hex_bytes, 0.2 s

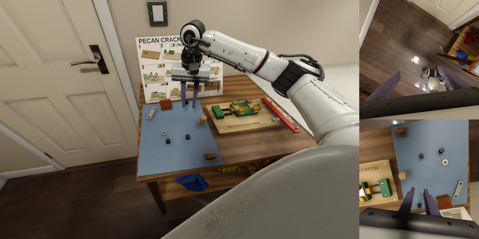R 39 364 443, 0 100 0, -99 0 13, 31. L -440 253 -12, 0 100 0, 66 0 76, 128. Base. Head -29 46. Camera 444, 0 72 70, 100 0 0

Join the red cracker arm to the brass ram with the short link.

820A4C80081381386BC29800800800800800800000800800800800800
